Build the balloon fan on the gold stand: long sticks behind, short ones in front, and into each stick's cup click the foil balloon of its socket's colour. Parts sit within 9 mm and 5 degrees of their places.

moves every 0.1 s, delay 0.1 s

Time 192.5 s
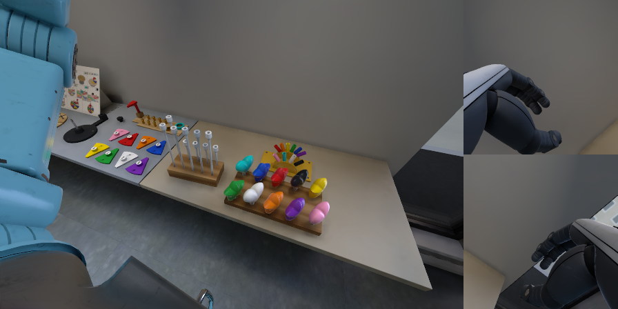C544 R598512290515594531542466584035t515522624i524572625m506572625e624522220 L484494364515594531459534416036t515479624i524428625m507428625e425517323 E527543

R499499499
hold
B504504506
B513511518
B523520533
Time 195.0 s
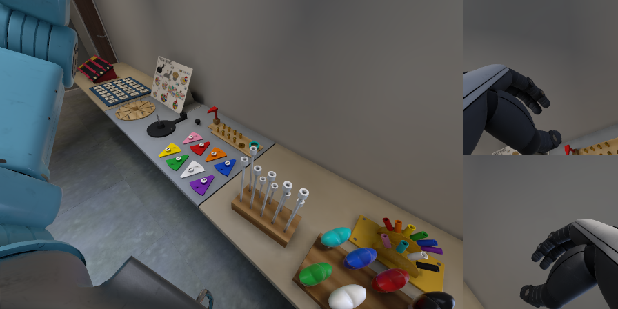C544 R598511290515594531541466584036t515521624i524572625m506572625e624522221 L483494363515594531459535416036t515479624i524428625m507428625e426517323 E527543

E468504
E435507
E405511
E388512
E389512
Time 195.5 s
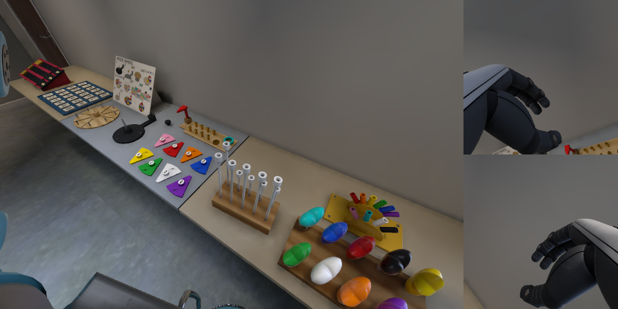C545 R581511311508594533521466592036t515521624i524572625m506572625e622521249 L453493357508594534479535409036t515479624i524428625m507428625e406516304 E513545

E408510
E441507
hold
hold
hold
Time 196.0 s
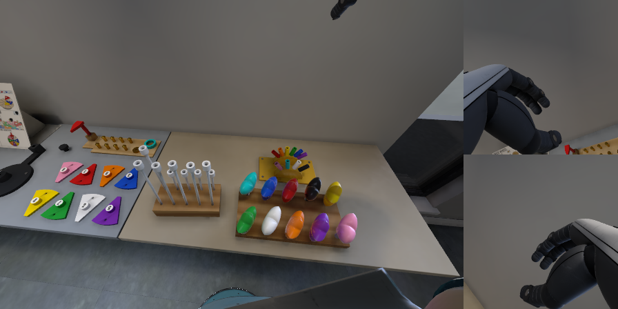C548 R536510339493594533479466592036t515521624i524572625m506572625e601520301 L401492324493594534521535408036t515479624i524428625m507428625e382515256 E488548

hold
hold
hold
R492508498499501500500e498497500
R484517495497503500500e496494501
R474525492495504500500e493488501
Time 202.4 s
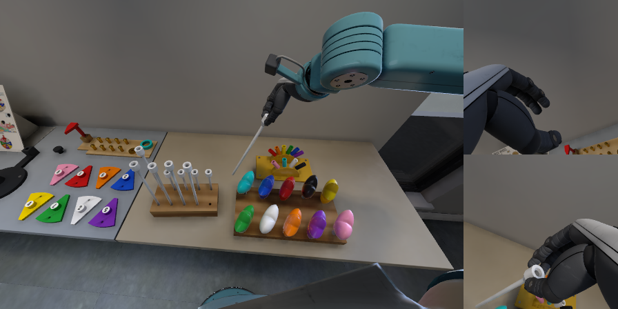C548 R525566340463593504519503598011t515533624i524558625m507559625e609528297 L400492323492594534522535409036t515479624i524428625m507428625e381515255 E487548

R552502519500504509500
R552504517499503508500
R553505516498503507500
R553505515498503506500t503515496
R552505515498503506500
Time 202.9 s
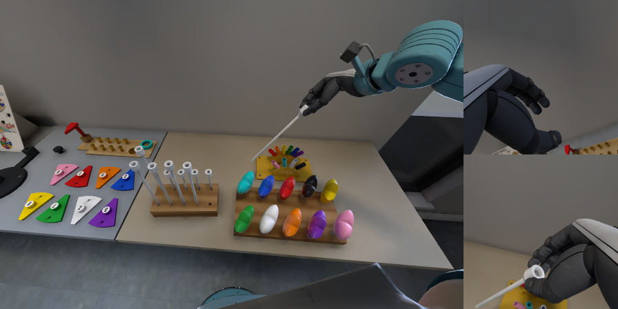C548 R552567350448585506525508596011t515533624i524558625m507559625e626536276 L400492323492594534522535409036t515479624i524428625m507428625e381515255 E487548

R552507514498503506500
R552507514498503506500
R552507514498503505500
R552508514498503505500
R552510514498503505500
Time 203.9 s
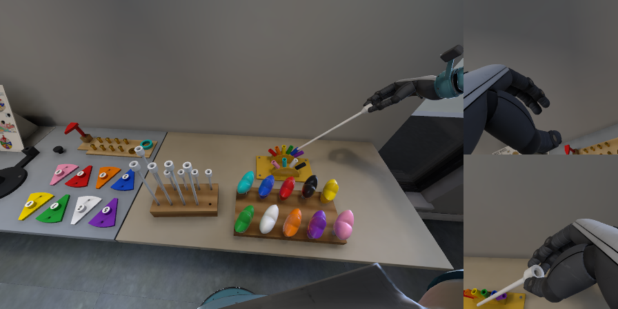C548 R608576365432574505531523592011t515533624i524559626m507559625e629539268 L400492323492594534522535409036t515479624i524428625m507428625e381515255 E487548

R536519513498503502500
R522520511499502502500e490501523
R509520508499502501500
R498516505
R492514501
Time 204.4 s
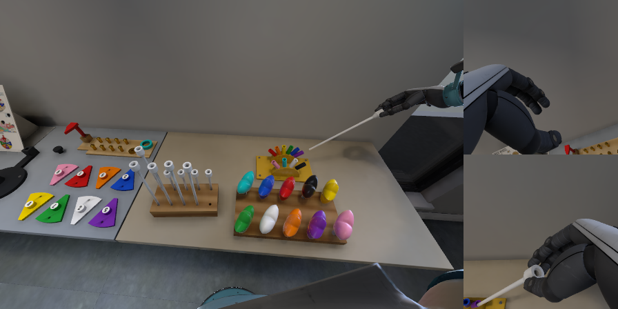C548 R623585371429571505533527591011t515533624i524559626m507559625e624540279 L400492323492594534522535409036t515479624i524428625m507428625e381515255 E487548

R494507500500500500500
R498502500
hold
hold
R500500500
R499501502
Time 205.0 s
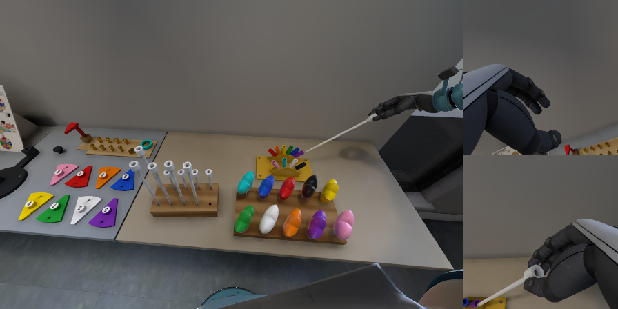C548 R621589372429571505533527590011t515533624i524559626m507559625e624541279 L400492323492594534522535409036t515479624i524428625m507428625e381515255 E487548

R497502504
R496502504
R497502503
R497503501
R496504501
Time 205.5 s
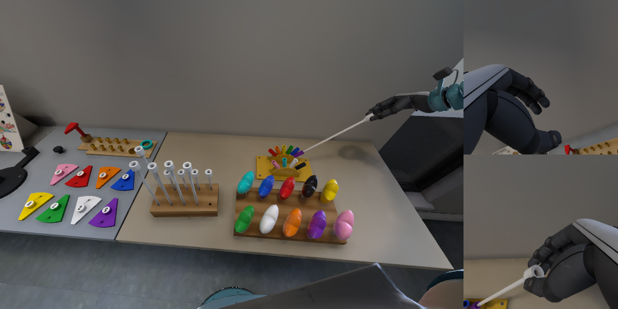C548 R619590373429571505533527590011t515533624i524559626m507559625e623541280 L400492323492594534522535409036t515479624i524428625m507428625e381515255 E487548

R496504500
R496504500
R496505499
R497505498
R497504498501501500500
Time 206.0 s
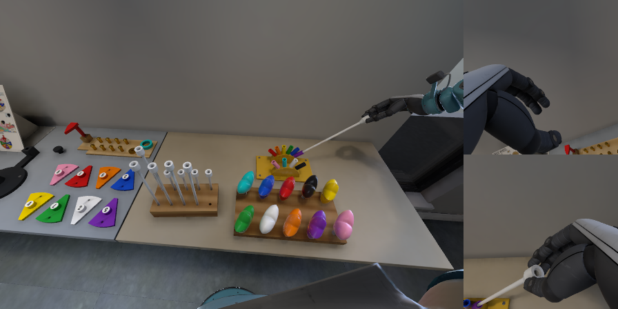C548 R617592373429571505534527590011t515533624i524559626m507559625e624541280 L400492323492594534522535409036t515479624i524428625m507428625e381515255 E487548

R496504498
R497504498501501501500
R497504498
R497504498
R496504498501500500500
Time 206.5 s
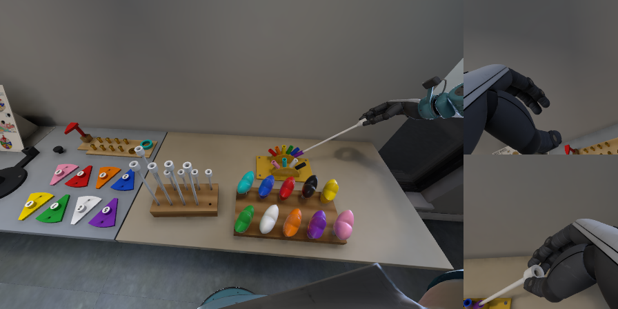C548 R615594372429570507535526590011t515533624i524559626m507559625e625542278 L400492323492594534522535409036t515479624i524428625m507428625e381515255 E487548

R496504499
R496504500
R496504501
R496504501
R496504500
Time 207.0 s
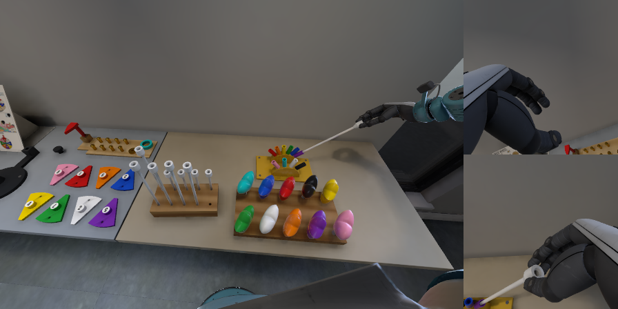C548 R613597372429570508535525590011t515533624i524559626m507559625e625542277 L400492323492594534522535409036t515479624i524428625m507428625e381515255 E487548

R496504500
R497503500
hold
R500500500
hold
hold
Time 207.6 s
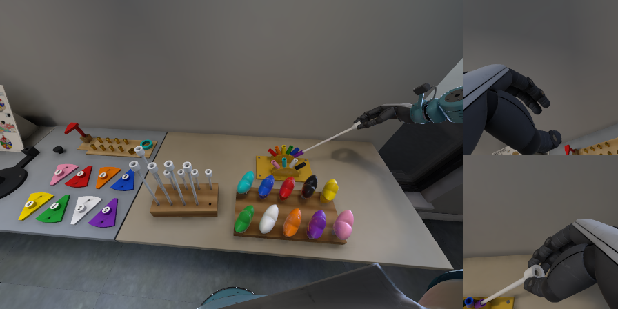C548 R612598372429570508535525590011t515533624i524559626m507559625e625542277 L400492323492594534522535409036t515479624i524428625m507428625e381515255 E487548

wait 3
Rt502511497i499495498m499495498
Rt501503499i500498499m500499499
Rt500499500i500501500m500501500
Rt500499500i500501500m500501500
Rt500498500i500502500m500502500
Rt500498500i500502500m500502500
Rt500494500i500508500m500507500
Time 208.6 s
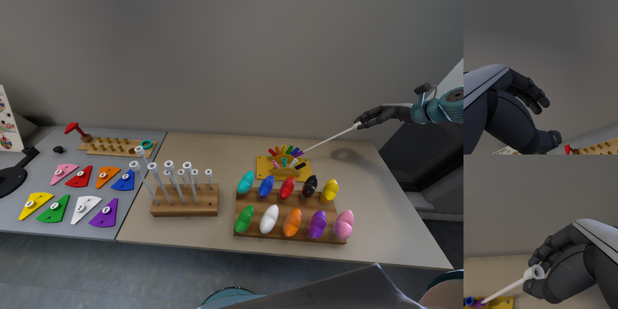C548 R612597372429570508535525590016t515530624i524561626m506562625e625542277 L400492323492594534522535409036t515479624i524428625m507428625e381515255 E487548

Rt500491500i499511500m500510500
Rt500494500i499509500m500508500
hold
Ri500501500
hold
R502498500
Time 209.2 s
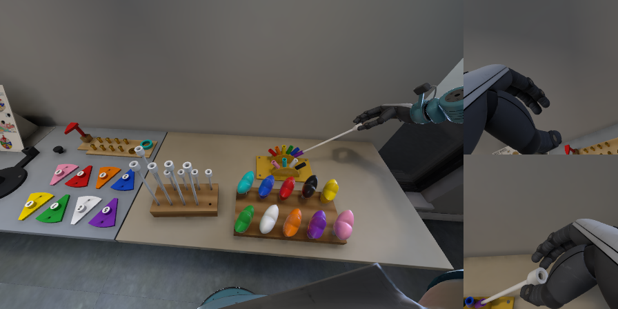C548 R612598372429570508535525590034t515522624i524572626m506571625e625542277 L400492323492594534522535409036t515479624i524428625m507428625e381515255 E487548

R508492499
R513485499
R511479497500500499500
R504476496500499497500t500499500i500501500m500501500
R491476493500498496500
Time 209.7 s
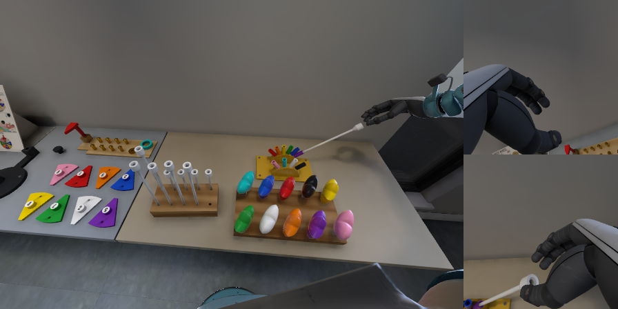C548 R617590371430571508535525590034t515522624i524572626m506571625e626541276 L400492323492594534522535409036t515479624i524428625m507428625e381515255 E487548

R477479490501498495500
R464483486501497493500
R455487484501496493500
R451490484501496493500
R450492484500497493500
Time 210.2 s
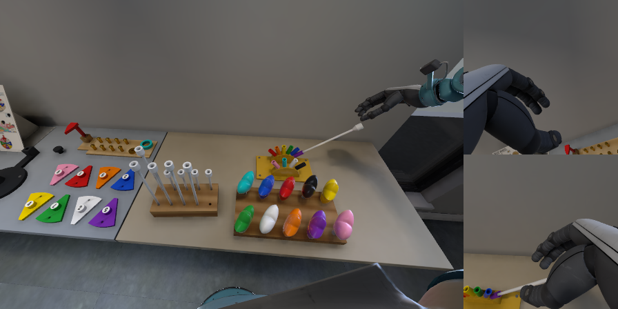C548 R600581364438578506533519593036t515521624i524572626m506572625e630539267 L400492323492594534522535409036t515479624i524428625m507428625e381515255 E487548

R449493483500497493500
R449494483500496493500
R449494483500496493500
R449494484500496493500
R449494484500496493500
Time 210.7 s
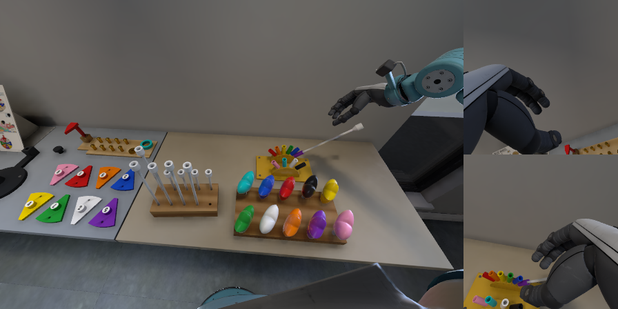C548 R573578355449586503529514595036t515521624i524572626m506572625e630539267 L400492323492594534522535409036t515479624i524428625m507428625e381515255 E487548

R449494483500496493500
R449494483501496493500e487492529
R450494484501496493500e483488533
R450493484500497493500e478489536
R450494483500497493500e472490539
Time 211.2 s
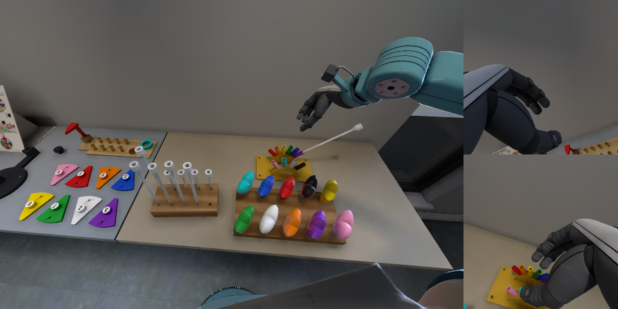C548 R547575346462592501524509597036t515521624i524572626m506572625e623535281 L400492323492594534522535409036t515479624i524428625m507428625e381515255 E487548

R449494484500496493500e465488541
R449494484500496493500e459485541
R449494483500496493500
R449494483500496493500
R449494483501496493500
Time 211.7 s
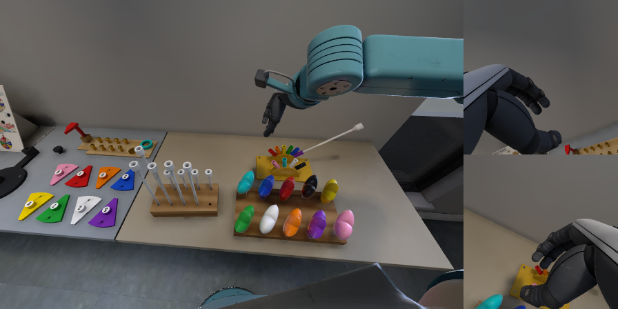C548 R520572337474597499519506598036t515521624i524572626m506572625e603528302 L400492323492594534522535409036t515479624i524428625m507428625e381515255 E487548

R449494483501497493500e441482525
R449494483500497492500
R449494483500496492500
R449496483500496493500
R450497483501496494500
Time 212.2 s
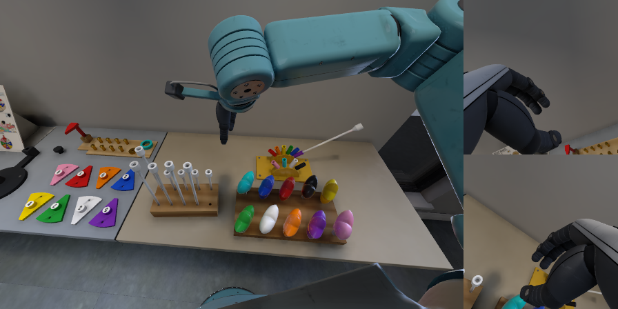C548 R493569328489599499513502599036t515521624i524572626m506572625e571520315 L400492323492594534522535409036t515479624i524428625m507428625e381515255 E487548

R453500484501496494500e443492497
R458503486501497494500e448493493
R468510489500498495500
R479516493500498497500
R490517497
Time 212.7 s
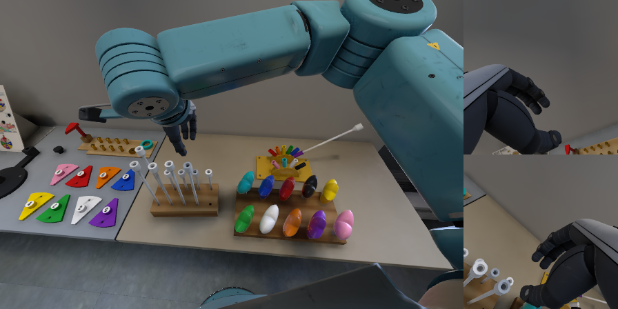C548 R472571320500600499508501600036t515521624i524572626m506572625e542517313 L400492323492594534522535409036t515479624i524428625m507428625e381515255 E487548

R497515499
R500509500
hold
hold
R500501500
R501509499
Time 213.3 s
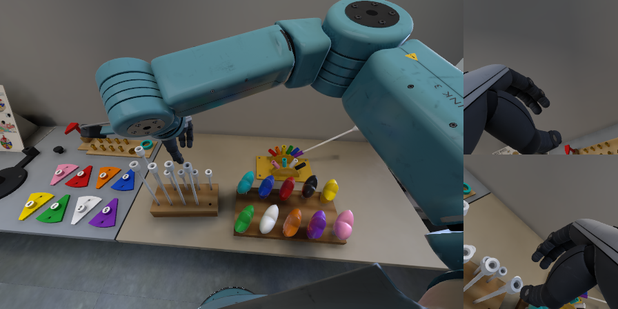C548 R470576320500600500507500600036t515521624i524572626m506572625e539521313 L400492323492594534522535409036t515479624i524428625m507428625e381515255 E487548

R501517498
R500523498
R500525498
R500522499
R501516500
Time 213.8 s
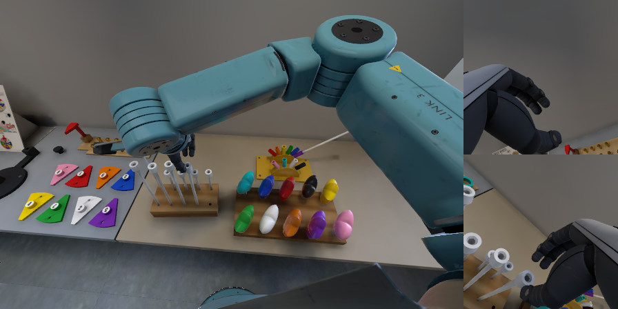C548 R470585319500600500507500600036t515521624i524572626m506572625e538526314 L400492323492594534522535409036t515479624i524428625m507428625e381515255 E487548

R500509500e499501500
hold
hold
Rt500503500i500496500m500497500
Rt500506500i500494500m500495500
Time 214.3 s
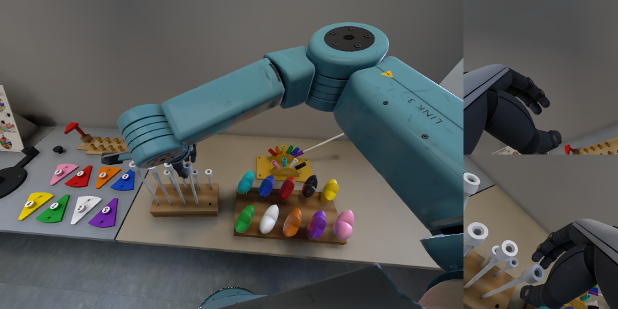C548 R470590319500600500507500600036t515521624i524572626m506572625e537527314 L400492323492594534522535409036t515479624i524428625m507428625e381515255 E487548

Ri500494500
Rt500505500i500494500m500495500
Rt500505500i500494500m500495500
Rt500504500i500494500m500495500
Rt500504500i500494500m500495500
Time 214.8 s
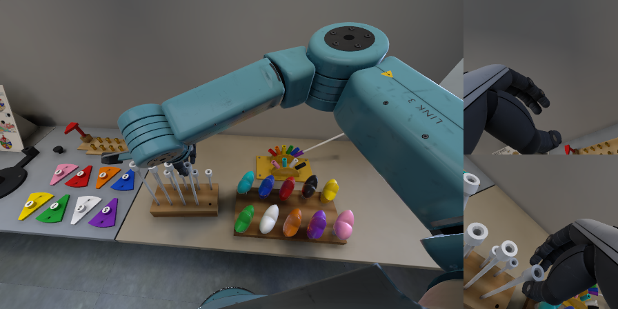C548 R470590319500600500507500600021t515528624i524564626m506565625e537527314 L400492323492594534522535409036t515479624i524428625m507428625e381515255 E487548

Rt500504500i500494500m500495500
Rt500500499i500499499m500495500
Rt500504499i499497499m500499500
Rt501511497i499495498m500498498
Rt502517495i499493497m500496497
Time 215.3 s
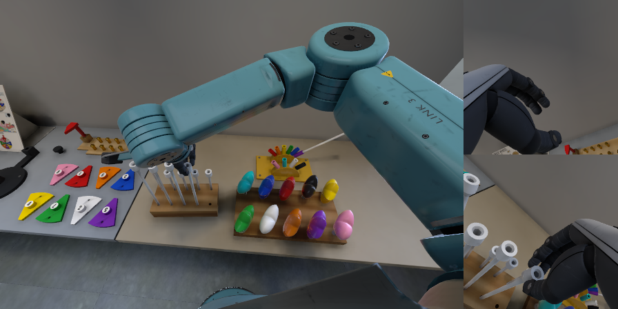C548 R470590319500600500507500600016t515529625i524560626m506560626e537527314 L400492323492594534522535409036t515479624i524428625m507428625e381515255 E487548

R500498500t501513497i499494498m500496498
R500490500i499494498m500495498
R500480500t502511497i499493498
R501472500
R502468501
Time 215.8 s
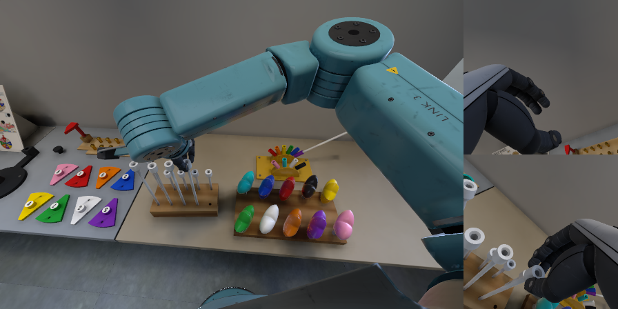C548 R470585319500600500508500600012t515532624i524559625m507561625e538525314 L400492323492594534522535409036t515479624i524428625m507428625e381515255 E487548

R509469503500500501500
R518471506500500502500t502511497m499494498
R531474510500500503500t502512497i498493498e539487503
R542478513499500504500t502512496e552489502
R547481516499500505500t502513496
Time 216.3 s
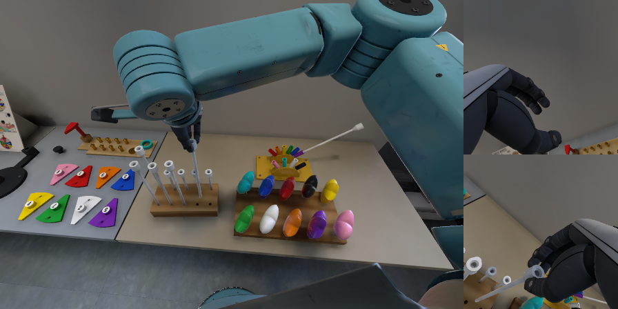C548 R478569321497600500507500600012t515532624i524559625m506560625e549517314 L400492323492594534522535409036t515479624i524428625m507428625e381515255 E487548

R548483518500500506500t503515495i498492497m500494497
R548485521501500507500i498491497
R547486522501500507500
R548488522502500506500e558507481
R548489522502501506500
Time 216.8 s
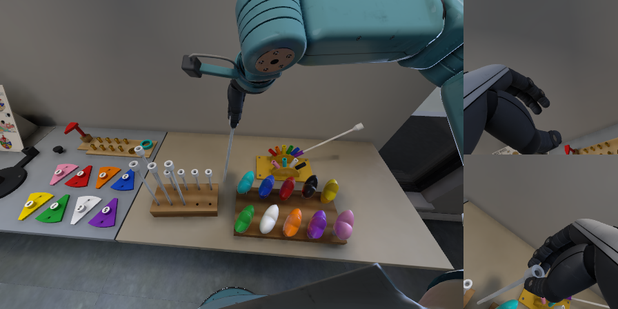C548 R503560332485599500507501600011t515533624i524559626m506560625e582519311 L400492323492594534522535409036t515479624i524428625m507428625e381515255 E487548

R548490522501501507500
R549493522501500506500
R550496521501500505500
R550500520501501504500
R549502520501501504500
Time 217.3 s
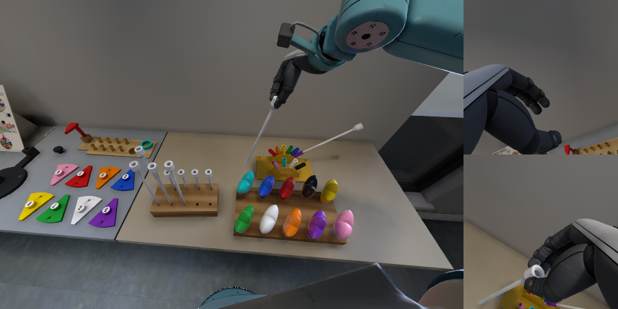C548 R529556344474596503507499600011t515533624i524559626m506560625e609526297 L400492323492594534522535409036t515479624i524428625m507428625e381515255 E487548

R549503520500500504500
R550504519500500504500
R551505519501500504500
R550505519501500504500
R550505519500500504500
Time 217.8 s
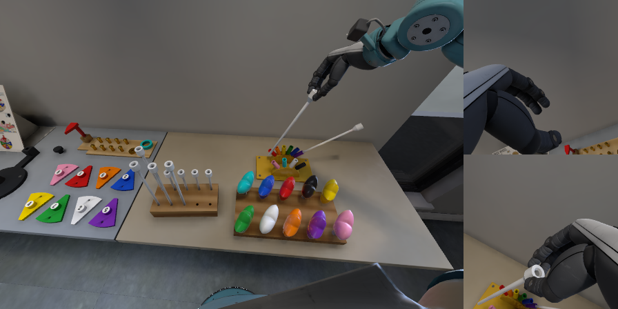C548 R556558354466594504508499600011t515533624i524559626m506560625e623534281 L400492323492594534522535409036t515479624i524428625m507428625e381515255 E487548

R549506519500500504500
R549506519501500504500
R550507519501500504500
R549508519501500504500
R544510519501500503500
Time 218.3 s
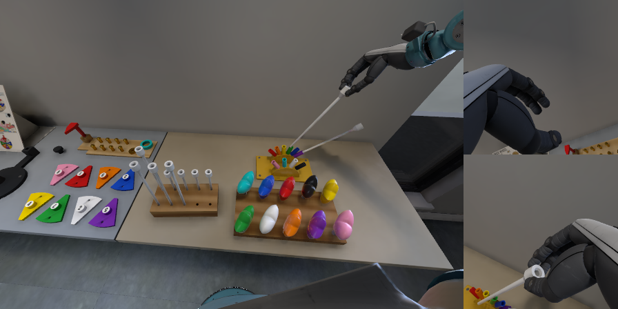C548 R582561365459591504508499600011t515533624i524559626m506560625e627536273 L400492323492594534522535409036t515479624i524428625m507428625e381515255 E487548

R538513517500500503500
R525516513500500502500
R512519509501501501500
R501519504
R496515501500500500500
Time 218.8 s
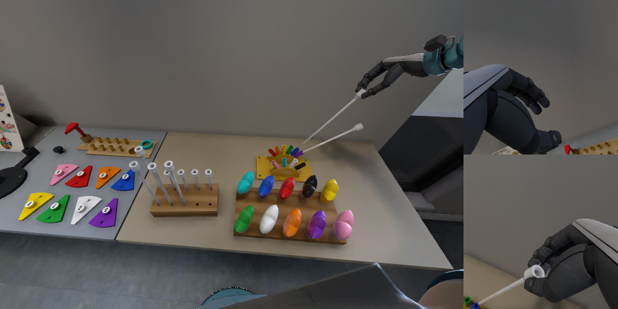C548 R599568373454589505508499600011t515533624i524559626m506560625e626538275 L400492323492594534522535409036t515479624i524428625m507428625e381515255 E487548

R496508500
hold
hold
R500500500
hold
R498502500
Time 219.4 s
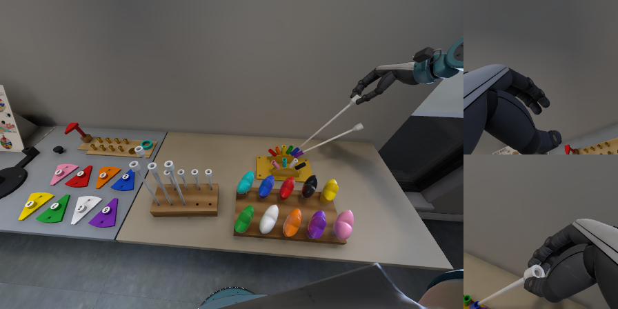C548 R598572373454589505508499600011t515533624i524559626m506560625e626539275 L400492323492594534522535409036t515479624i524428625m507428625e381515255 E487548

R496503499
R497504499
R498505499
R497505500
R497505500
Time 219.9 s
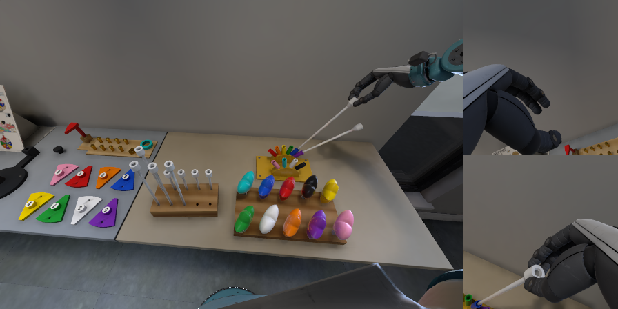C548 R596574373454589505508499600011t515533624i524559626m506560625e626539275 L400492323492594534522535409036t515479624i524428625m507428625e381515255 E487548

R497505500
R498505500
R498505500
R498506500
R498506501
